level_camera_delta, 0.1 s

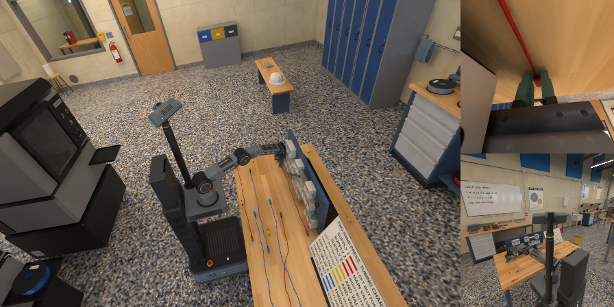R 205 1310 1372, -1 94 35, -100 0 -4, 16. Base. Camera 1327, -10 65 75, 99 15 0

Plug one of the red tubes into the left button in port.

R500501496500500500501 B500500500
